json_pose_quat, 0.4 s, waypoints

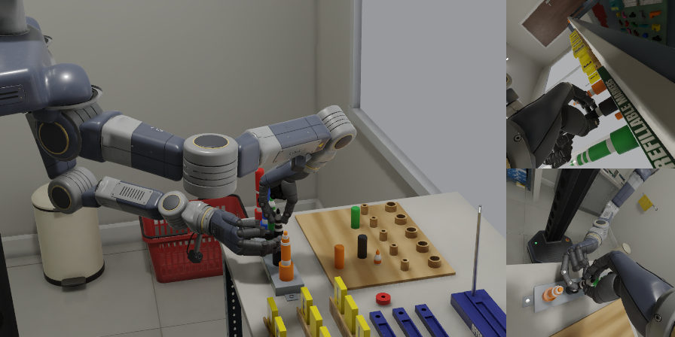R 465 -289 124, 0 0 -100, -60 80 0, 10, tips 15 36 124, 24 60 125, 6 61 125, -10 40 65, -21 39 59. L 458 -286 72, 94 -35 -6, 35 94 0, 12, tips 16 -32 124, 24 -59 125, 7 -60 125, -10 -43 56, -22 -41 51. Base. Camera -191 -1640 905, 37 83 -41, 91 -42 -4
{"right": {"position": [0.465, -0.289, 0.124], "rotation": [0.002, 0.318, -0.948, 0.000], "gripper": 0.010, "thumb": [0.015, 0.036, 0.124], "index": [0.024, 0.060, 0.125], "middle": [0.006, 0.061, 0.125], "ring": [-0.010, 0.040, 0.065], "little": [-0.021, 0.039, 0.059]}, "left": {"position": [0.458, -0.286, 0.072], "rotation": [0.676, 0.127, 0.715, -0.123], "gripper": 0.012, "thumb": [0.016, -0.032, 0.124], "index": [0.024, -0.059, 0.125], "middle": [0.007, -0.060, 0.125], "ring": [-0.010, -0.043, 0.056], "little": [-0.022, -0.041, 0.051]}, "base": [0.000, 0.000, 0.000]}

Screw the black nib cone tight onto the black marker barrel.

{"right": {"position": [0.463, -0.291, 0.124], "rotation": [0.002, -0.024, -1.000, 0.003], "gripper": 0.000, "thumb": [0.017, 0.051, 0.119], "index": [0.023, 0.052, 0.123], "middle": [0.006, 0.053, 0.122], "ring": [-0.010, 0.040, 0.060], "little": [-0.020, 0.040, 0.055]}, "left": {"gripper": 0.000, "thumb": [0.018, -0.052, 0.117], "index": [0.022, -0.048, 0.121], "middle": [0.006, -0.050, 0.121], "little": [-0.021, -0.041, 0.051]}}
